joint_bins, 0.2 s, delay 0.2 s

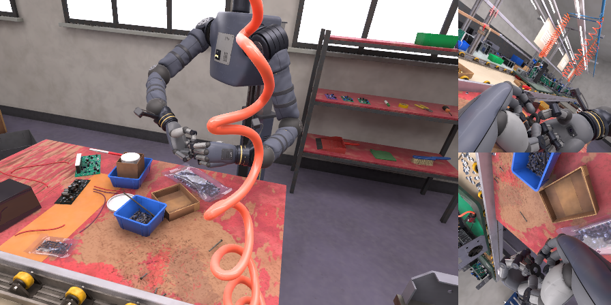R joints 56 -7 -85 64 -68 37 -85, 394 330 963, -45 88 17, 20 29 -94, 9, tips 17 30 106, 17 65 107, 6 44 69, -10 40 62, -21 40 56. L joints -23 10 35 108 112 -57 -18, 403 319 961, 45 -87 -17, -87 -39 -31, 9, tips 17 -30 107, 18 -63 108, 6 -44 68, -10 -42 61, -22 -40 55. Torso joints 754. Camera 733 1003 1330, -50 -73 -45, -84 53 8

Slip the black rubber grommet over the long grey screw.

128 128 128 128 128 128 128 17 128 129 127 128 128 128 128 128 128 128 128 128 128 128 128 128 128 128 128 128 128 128 22 127 130 129 128 127 129 128 128 128 128 128 128 128 128 128 128
